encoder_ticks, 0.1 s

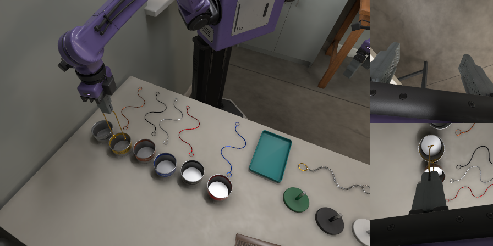R joints 154 21 -65 83 40 -81 -98, 302 -677 237, 0 0 -100, -76 65 0, 1. L joints 154 2 9 96 12 -68 29, 520 197 198, 0 0 -100, 0 100 0, 94. Torso joints 696. Camera 799 -687 753, -53 29 -80, 48 88 0
3801,2282,1305,2993,2499,1125,929,1,3796,2066,2150,3140,2189,1270,2383,94,696

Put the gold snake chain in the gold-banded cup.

3775,2306,1323,3024,2486,1203,892,0,3795,2066,2150,3139,2189,1269,2384,94,696
